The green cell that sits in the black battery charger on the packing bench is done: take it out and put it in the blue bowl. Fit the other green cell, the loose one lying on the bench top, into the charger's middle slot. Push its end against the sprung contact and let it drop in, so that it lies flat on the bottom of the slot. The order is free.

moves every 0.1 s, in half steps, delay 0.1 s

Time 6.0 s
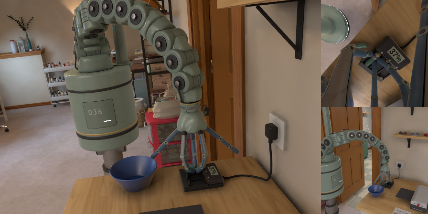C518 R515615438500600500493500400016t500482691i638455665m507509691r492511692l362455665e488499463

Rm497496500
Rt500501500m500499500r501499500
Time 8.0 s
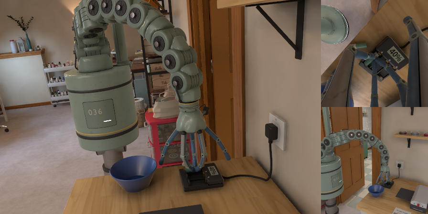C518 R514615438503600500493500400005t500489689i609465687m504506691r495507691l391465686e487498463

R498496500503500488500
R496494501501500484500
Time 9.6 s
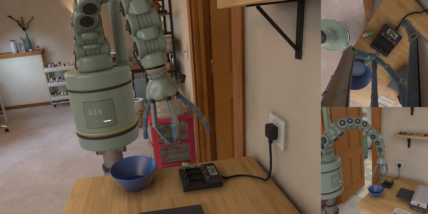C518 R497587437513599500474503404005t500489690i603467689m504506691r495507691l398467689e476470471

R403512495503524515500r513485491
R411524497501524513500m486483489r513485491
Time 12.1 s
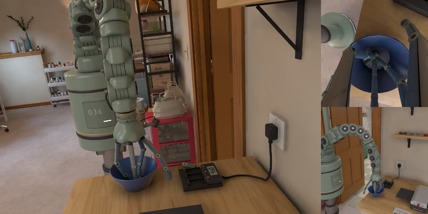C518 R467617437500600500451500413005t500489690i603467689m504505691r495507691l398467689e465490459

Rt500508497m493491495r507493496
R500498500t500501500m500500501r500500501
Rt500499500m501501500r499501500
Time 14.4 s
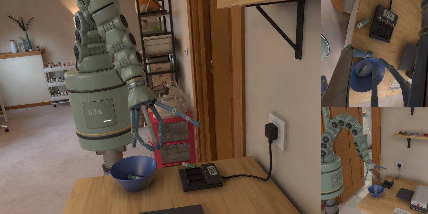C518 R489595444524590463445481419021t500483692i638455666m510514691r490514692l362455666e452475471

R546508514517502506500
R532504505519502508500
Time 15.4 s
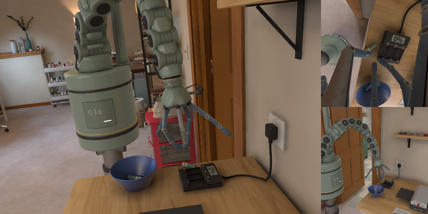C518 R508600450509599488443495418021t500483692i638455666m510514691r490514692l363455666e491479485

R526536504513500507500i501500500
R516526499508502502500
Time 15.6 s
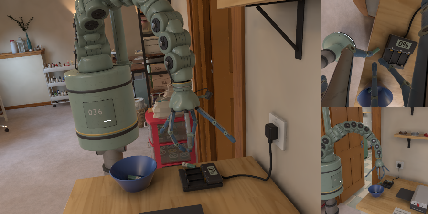C518 R513604453501600497444498417021t500483692i638455666m510514691r490514692l363455666e493485482

R505512497
R501502496
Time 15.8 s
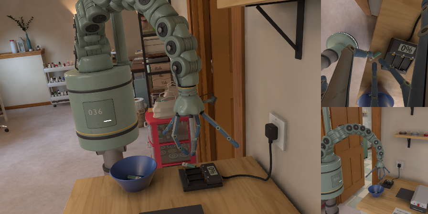C518 R514608453499600500443499418021t500483692i639455665m510514691r490514692l363455666e493488478

hold
hold
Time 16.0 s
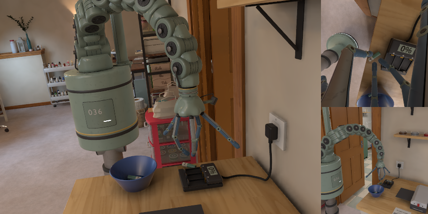C518 R515608453499600500443500418021t500483692i638455665m510514691r490514692l363455667e493488477

R490510498498498502500
R480524496493498503500
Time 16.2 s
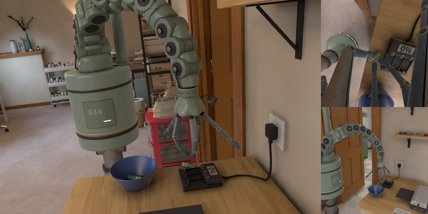C518 R515608453500600500443500418021t500483692i638455665m510514691r490514692l363455667e493488477

R480534496491498504500
R488536497491500504500
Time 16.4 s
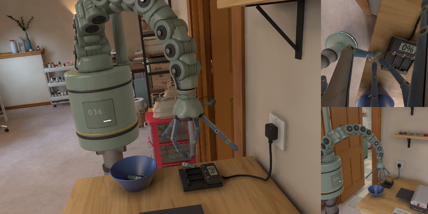C518 R512610452499600498444498417021t500483692i638455665m510514691r490514692l363455667e493490478

R494532501
R498526500
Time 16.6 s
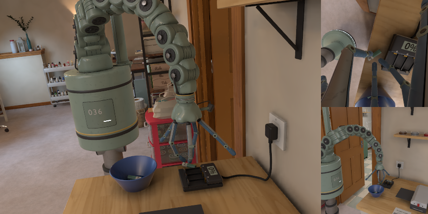C518 R511614452497600495444494417021t500483692i638455665m510514691r490514692l363455667e494493479

R500518498
R500512498
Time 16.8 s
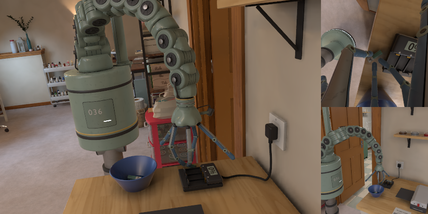C518 R510617452496600495444494418021t500483692i638455665m510514691r490514692l363455667e494495478

R500506500
hold
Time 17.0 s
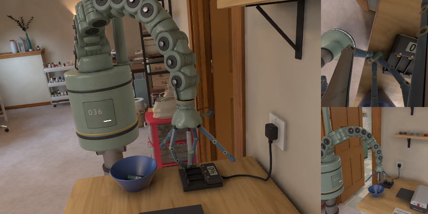C518 R510619452496600495444494418021t500483692i638455665m510514691r490514692l363455667e494496478

hold
Rt500501500r501499500
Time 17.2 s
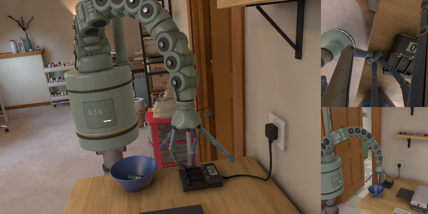C518 R510619452497600495444494418021t500483692i638455665m510514691r490514692l363455667e494496478

Rt500505500m497496500r503496500
R500502498t500505500
Rt500505500r503496500
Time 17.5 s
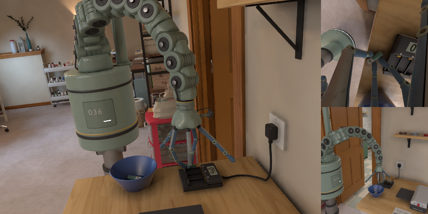C518 R510619452497600495444494418019t500485692i638455665m510513691r491513692l363455667e494496478

R500500500t500501500m497496500r501499500
Rt500507497i499500501m497496498r504495498
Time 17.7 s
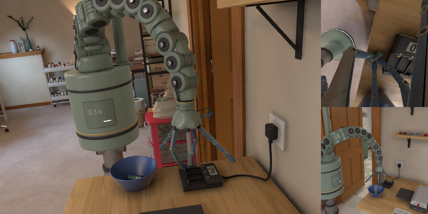C518 R510619452497600495444494418014t500487692i638455665m508511691r492511692l363455667e494497478

Rt500508496i496501504m496495497r504494497l502501502
Rt500509496i495502504m496495497r505493497l504501503
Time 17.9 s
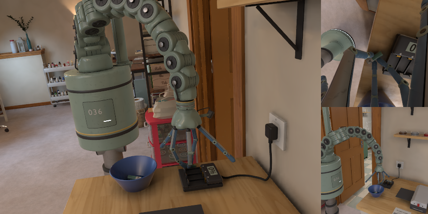C518 R510619452497600494444494418013t500487692i638455665m507510692r492511692l363455666e494496478

Rt500508497i495502504l504501504
Ri497501503l503501502
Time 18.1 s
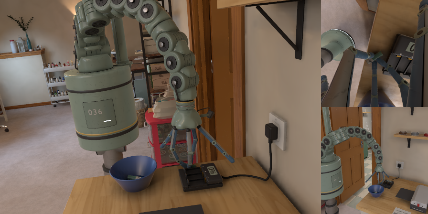C518 R510619452497600495444494418010t500489691i635456669m507509691r493509691l365456669e494497478

Ri494502505
Rl498499498
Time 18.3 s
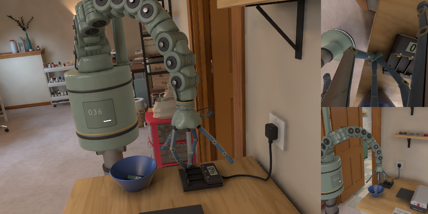C518 R510619452497600495444494418010t500489691i633457670m507509691r493509691l370458673e494496478

Ri497501502
Ri498501501
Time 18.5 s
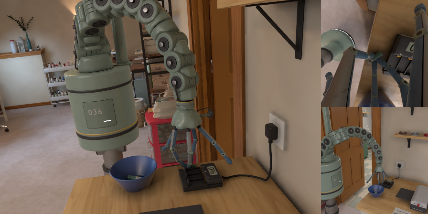C518 R510619452497600495444494418010t500489691i628458674m507509691r493509691l374459676e494496478

hold
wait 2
R500500500
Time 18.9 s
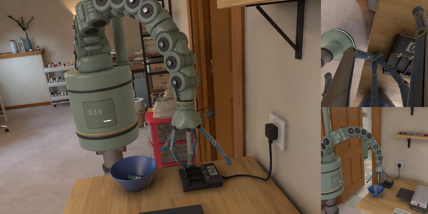C518 R510619452497600495444494418010t500489691i626459676m507509691r493509691l372458675e494496478

R500498500
hold
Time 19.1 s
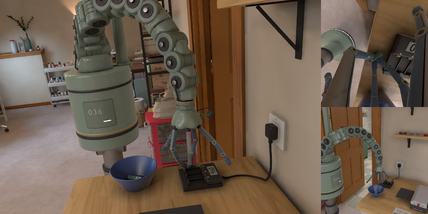C518 R510619452497600495444494418010t500489691i626459676m506509691r494509691l372458675e494496478

R500496500
R500492500
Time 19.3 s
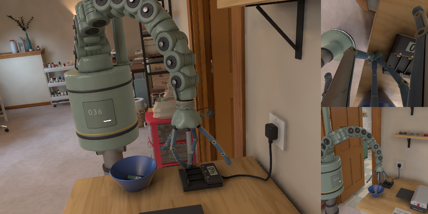C518 R510619452497600495444494418009t500489691i626459676m506509691r494508691l372458675e494496478

R500478498500498500500
R501460496500496500500t500508497i499500501m497495498r503494497l497499497
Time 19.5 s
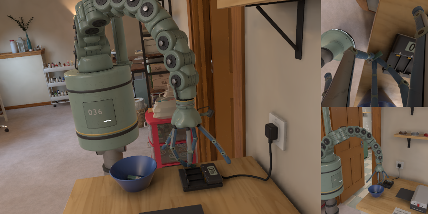C518 R510617452497600495444494417008t500489691i626459676m506509691r494508691l372458675e494496478

R501452494500478502500t500510497i497501502m496494498r504493497l498499498
R502456492501452504500t500511496i496501503m496493497r505492496l499500499
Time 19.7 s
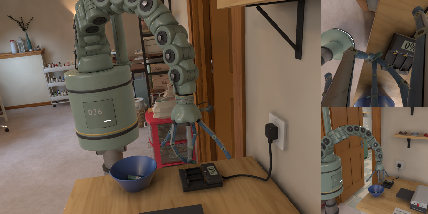C518 R511612451497600494446494416008t500489691i626459676m506508691r494508691l373459676e494492479

R500466490503436505500t500512495i495502504m495492496r505492496
R500474490505430505500t500513495i495502504m495491496r506491496l498499498
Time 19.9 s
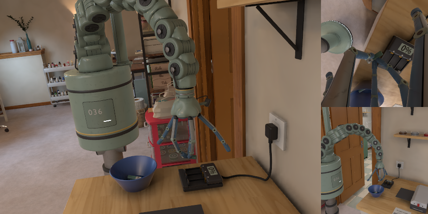C518 R511609450497600494460493409008t500490691i623460677m506508691r494508691l375459677e494489480

R500480490505430505500t500514494i495502503m494490495r507490495l498499498
R503484488503430505500t500515494i495502503m493489495r507489495l498499498
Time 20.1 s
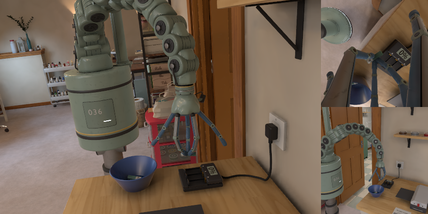C518 R511605449497600495491494401008t500490691i620461680m506508691r494508691l377460679e493487480

R502486490503430503500t500516493i495502503m493489494r508488494l498499498e485500495
R500486490505430503500i496501503m492488494r508487494l497499498
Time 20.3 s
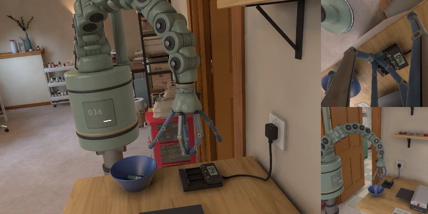C518 R511604448496600495517495402008t500490691i616462682m506508691r494508691l379461680e492486479

R501486488505430503500t500518492i495502503m492487493r509486493l497499498
R503486486503430503500t500519491i495502502m491486492r510486492l497499498e495494487
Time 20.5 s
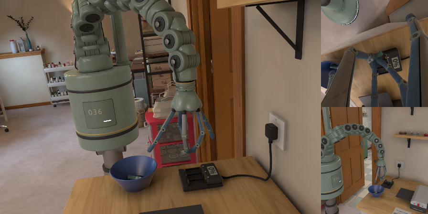C518 R511603447496600495536497407007t500490691i614463684m506508691r494508691l380461681e490486479

R501488488503430503500t500520491i496501502m490485492r510485492l501500500e496492489
R501488488503432503500t500520490i496501502m490484491r511484491
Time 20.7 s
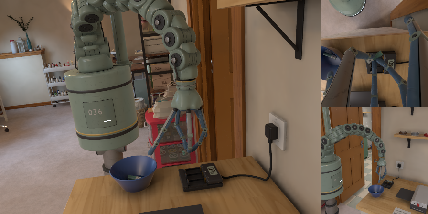C518 R511601446496600496559499419007t500490691i611464686m506508691r494508691l377460679e489486477

R501490484503432503500t500521490i495501502m489484491l502501501
R504490482503430503500i495502502m489484491l507502504
